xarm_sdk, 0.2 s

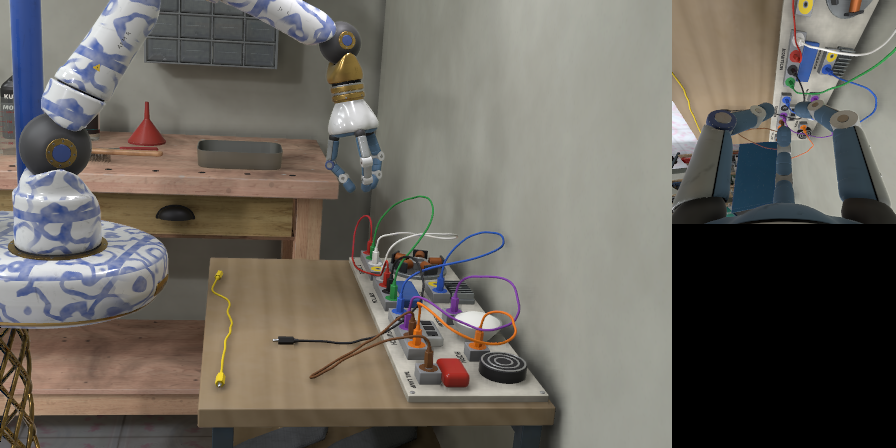R 550 185 232, 24 -11 -97, 96 -13 25, 28, tips 0 -21 146, 20 11 147, -18 11 146. Base. Camera 665 -1264 562, -10 96 -27, 99 13 6
arm.set_servo_cartesian([550.0, 185.4, 231.6, 165.6, 4.1, 81.2])
arm.set_gripper_position(165)
arm.move_thumb(0.0, -21.2, 146.2)
arm.move_index(19.9, 11.3, 146.7)
arm.move_middle(-18.3, 10.7, 146.5)
base.move(0.0, 0.0, 0.0)

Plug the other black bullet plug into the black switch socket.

arm.set_servo_cartesian([543.4, 162.1, 231.6, 171.2, 4.7, 89.1])
arm.set_gripper_position(88)
arm.move_thumb(0.0, -13.1, 143.2)
arm.move_index(9.3, 5.8, 141.7)
arm.move_middle(-8.3, 4.7, 141.5)
base.move(0.0, -0.1, 0.0)
